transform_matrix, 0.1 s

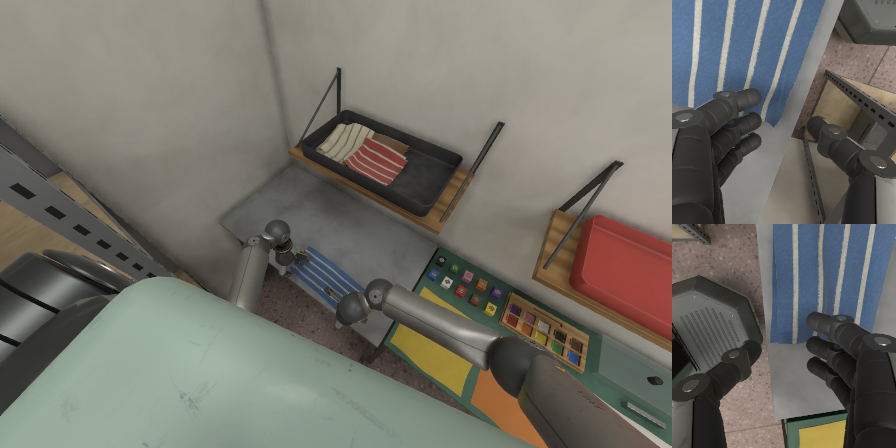R 353 89 64, 18 13 -97, 96 -22 15, 39, tips 0 -29 145, 23 28 147, 0 28 147, -23 28 146. L 429 337 64, 0 -6 -100, -100 4 0, 40, tips 0 30 145, 23 -28 146, 0 -28 147, -23 -28 147. Base. Head 23 54. Camera 121 29 913, 53 22 -81, 39 -92 0
right matrix: 0.198 0.963 0.183 0.353 0.966 -0.224 0.130 0.089 0.166 0.151 -0.974 0.064; gripper: 0.039; thumb: 0.000 -0.029 0.145; index: 0.023 0.028 0.147; middle: 0.000 0.028 0.147; ring: -0.023 0.028 0.146
left matrix: -0.038 -0.999 0.002 0.429 -0.998 0.038 -0.059 0.337 0.059 -0.005 -0.998 0.064; gripper: 0.040; thumb: 0.000 0.030 0.145; index: 0.023 -0.028 0.146; middle: 0.000 -0.028 0.147; ring: -0.023 -0.028 0.147
base: 0.000 0.000 0.000
head: 0.397 0.950

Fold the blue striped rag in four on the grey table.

right matrix: 0.196 0.961 0.193 0.354 0.963 -0.226 0.147 0.086 0.185 0.157 -0.970 0.065; gripper: 0.040; thumb: 0.000 -0.030 0.145; ring: -0.023 0.028 0.147
left matrix: -0.003 -1.000 0.001 0.430 -0.998 0.003 -0.055 0.335 0.055 -0.002 -0.998 0.065; thumb: 0.000 0.031 0.145; index: 0.023 -0.029 0.146; ring: -0.023 -0.029 0.147
head: 0.395 0.948
